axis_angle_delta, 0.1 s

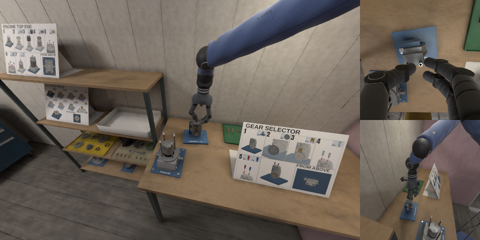R 727 61 1004, 0 0 -100, 3 -100 0, 14, tips 0 -19 177, 15 17 178, -15 17 178. Base. Camera 140 21 1452, 76 21 -62, 27 -96 0

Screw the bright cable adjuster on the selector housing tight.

position: 0.1 -0.3 0.0; rotation: 0.03 -0.01 1.00 26.0; gripper: 1.4; thumb: 0.0 0.0 0.0; index: 0.0 0.1 -0.1; middle: 0.0 -0.1 0.0
base: 0.0 0.0 0.0
